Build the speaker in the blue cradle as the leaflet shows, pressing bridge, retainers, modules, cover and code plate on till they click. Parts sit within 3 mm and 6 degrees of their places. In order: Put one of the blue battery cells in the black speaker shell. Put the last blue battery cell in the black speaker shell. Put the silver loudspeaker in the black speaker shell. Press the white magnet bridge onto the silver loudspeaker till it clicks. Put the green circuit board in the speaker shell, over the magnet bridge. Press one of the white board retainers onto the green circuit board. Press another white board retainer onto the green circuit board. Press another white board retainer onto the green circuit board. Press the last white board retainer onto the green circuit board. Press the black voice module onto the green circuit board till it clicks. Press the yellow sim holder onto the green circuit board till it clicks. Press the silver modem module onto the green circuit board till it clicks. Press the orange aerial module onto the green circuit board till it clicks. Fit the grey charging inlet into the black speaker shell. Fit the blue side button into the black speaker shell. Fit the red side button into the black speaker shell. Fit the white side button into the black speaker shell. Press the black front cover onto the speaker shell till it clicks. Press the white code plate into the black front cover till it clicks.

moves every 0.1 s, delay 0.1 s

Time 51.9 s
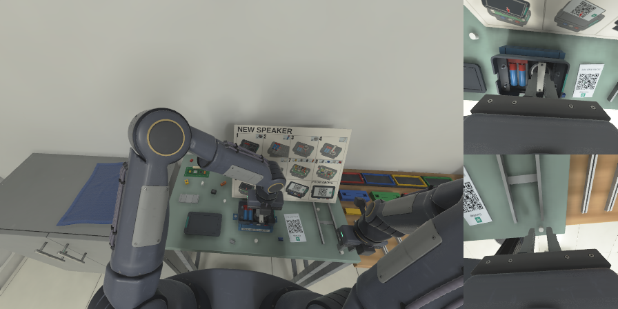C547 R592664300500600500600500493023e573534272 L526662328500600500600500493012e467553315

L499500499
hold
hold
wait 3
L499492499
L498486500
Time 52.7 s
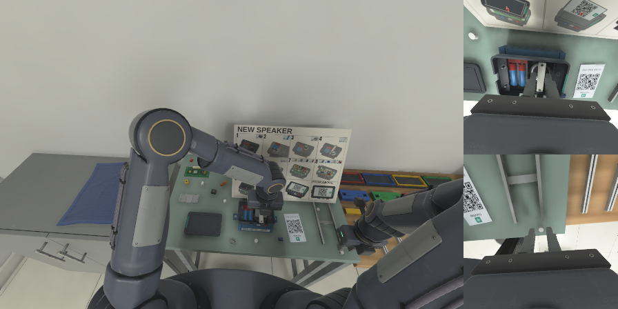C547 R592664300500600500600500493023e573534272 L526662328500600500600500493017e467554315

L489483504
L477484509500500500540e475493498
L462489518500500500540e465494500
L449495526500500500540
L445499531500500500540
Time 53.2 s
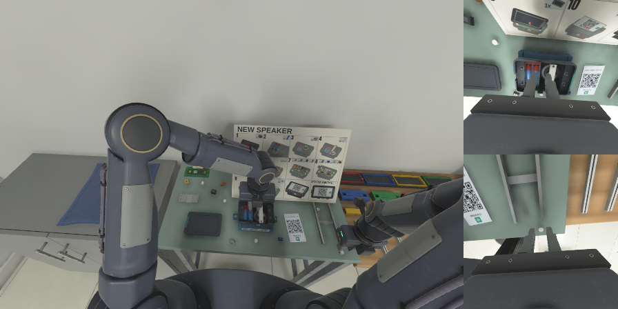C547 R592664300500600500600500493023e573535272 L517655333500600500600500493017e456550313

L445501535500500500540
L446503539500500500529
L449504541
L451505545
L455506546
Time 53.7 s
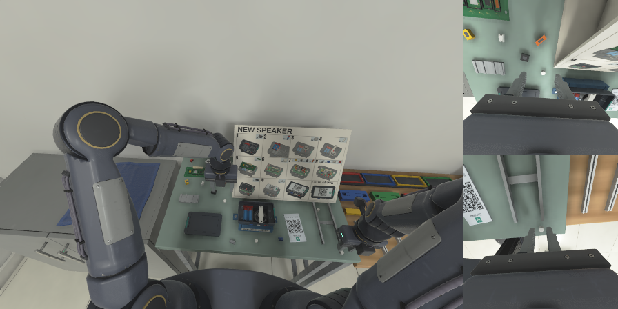C547 R592664300500600500600500493023e573535272 L488656353501600500600499493057e438551314

L457508549e482522516
L461510550e486526519
L470510545e493525519
L477509539e497524517
L484507530
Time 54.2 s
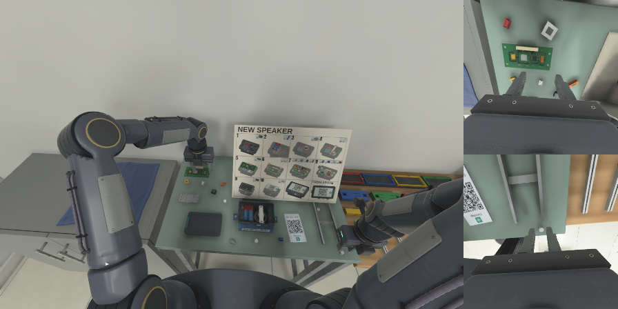C547 R592664300500600500600500493023e573535272 L467661380501600499600499493059e430563322

L488505522
L493503514
L497502508
L498501505
L498500503
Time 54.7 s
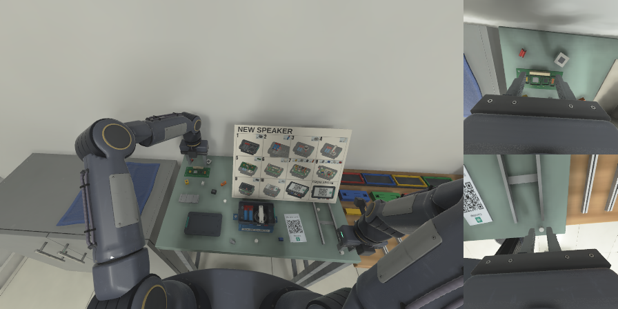C547 R592664299500600500600500493023e573534272 L461663391500600500600500493059e430571327

hold
hold
hold
L501502497
L501506495
L500510494
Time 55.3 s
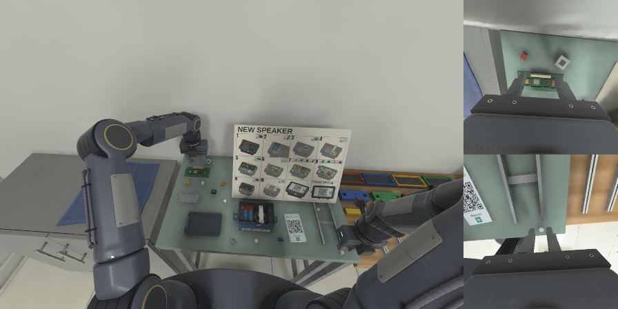C547 R592664299500600500600500493023e573534272 L460664392500600500600500493059e430571328

L500512495
L500510497
L500506498
hold
hold
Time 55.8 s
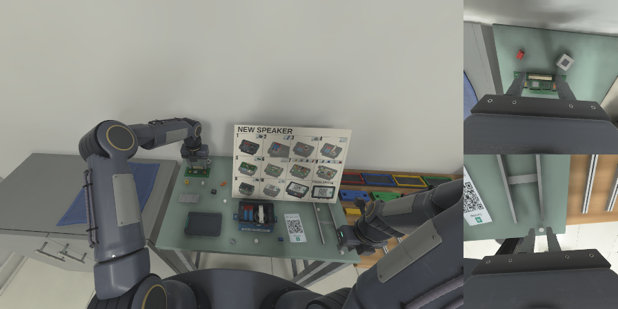C547 R592664299500600500600500493023e573534272 L461669390500600500600500493059e430573328

L500499499500500500478
hold
L500500499
hold
hold
hold
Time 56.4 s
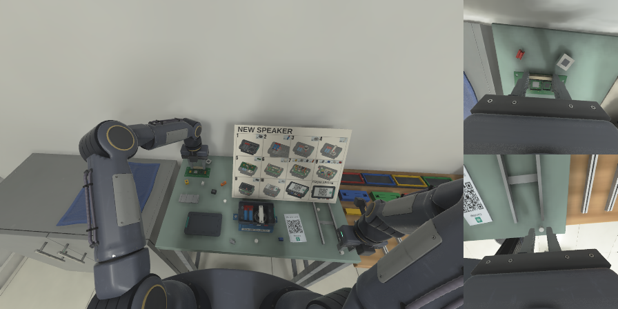C547 R592664300500600500600500493023e573534272 L461670390500600500600500493046e430573329

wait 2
L499492499
L501484497
L508476484
L515472469
L525475455
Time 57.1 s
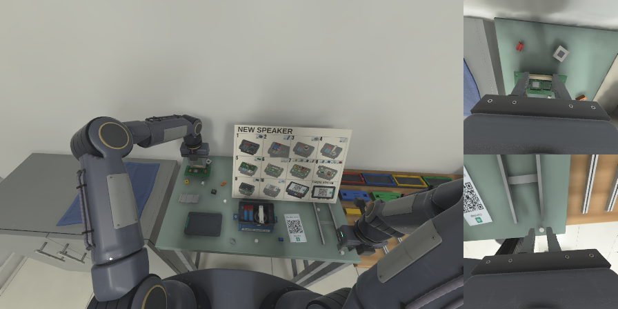C547 R592664299500600500600500493023e573534272 L463662385500600500600500493046e430568326

L533482446e504471477
L540487444500500500500e509475480
L542490448e515480485
L547491451e520484490
L551492454e525488494
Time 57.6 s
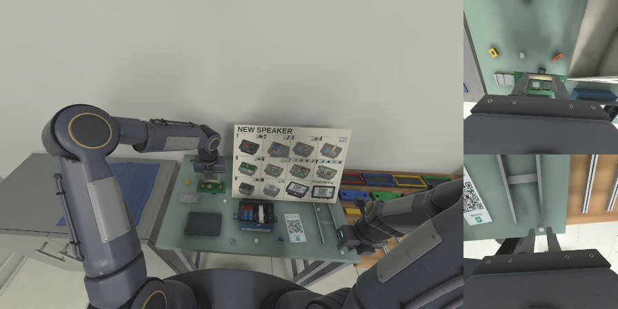C547 R592664300500600500600500493023e573535272 L482654358500600501600500493046e434553314

L555493458e530493498
L556495463
L551498471
L545499478
L535501484
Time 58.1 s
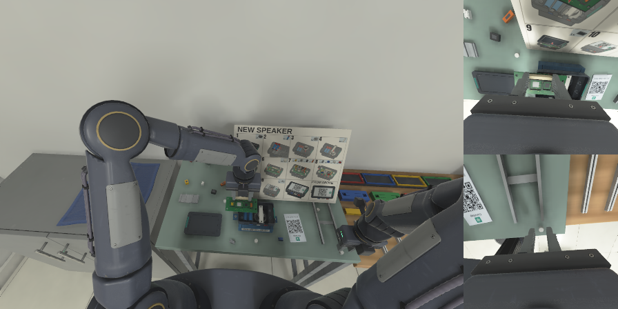C547 R592664300500600500600500493023e573535272 L511652338500600500600500493046e450549313

L526502489
L517502493
L509503496
L504503498
L500503499
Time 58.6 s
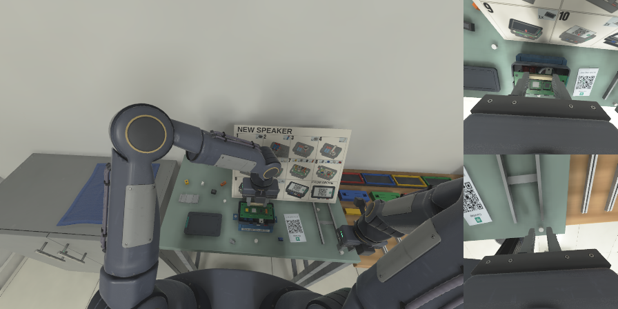C547 R592664300500600500600500493023e573535272 L522654334500600500600500493046e460551314

hold
hold
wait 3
R499502498 L499502500
R499506496 L499505500
R500510496 L499508500
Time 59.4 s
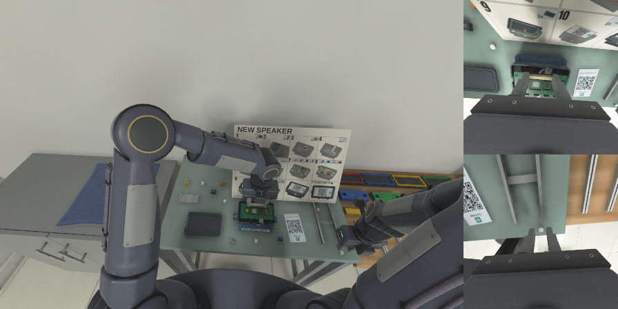C547 R592665300500600500600500493023e573535273 L522655334500600500600500493046e461551314

R500513497 L499509499
R500511498 L499507499
R499506498 L499505499
R499502499
hold
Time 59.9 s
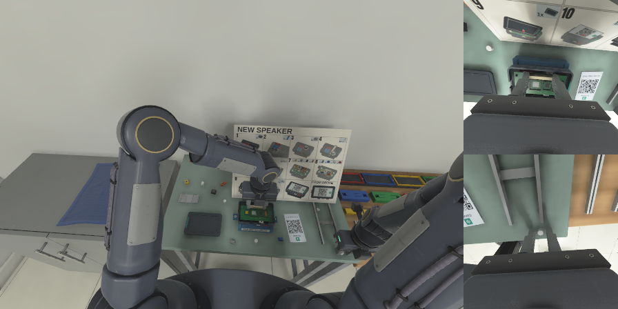C547 R592670298500600500600500493023e575537279 L522659334500600500600500493046e462553315

hold
hold
R499499499500500500477 L499501499500500500510
L499501499500500500505
hold
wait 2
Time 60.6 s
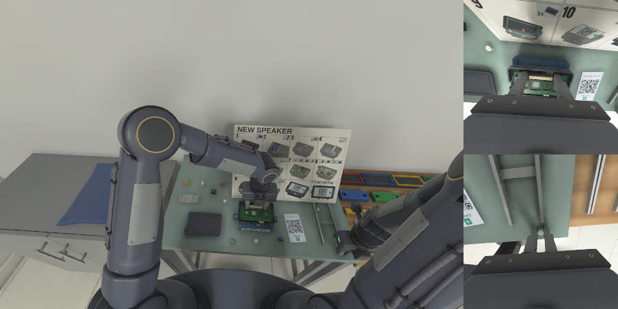C547 R592670298500600500600500493011e576538279 L522659334500600500600500493051e462553316

hold
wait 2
R499492499 L499492499
R497483501501497500500 L497484500500504500471
R485474507500487500500 L486481505500515500500e479497500
R470470515500475500500 L474483511500527500500
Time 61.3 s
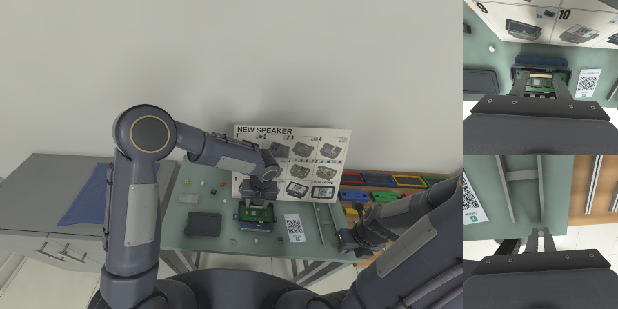C547 R591666299499600500600501497011e574536275 L521655335500600500599500488051e461552315

R457474523500464499500 L466488515500537500500
R450482527500456499500 L464494516500544500500
R448487529500452500500 L463499517500547500500
R448489528500451501500e485500513 L464502516500546500500
R447491528500451501500 L470510513500541500500
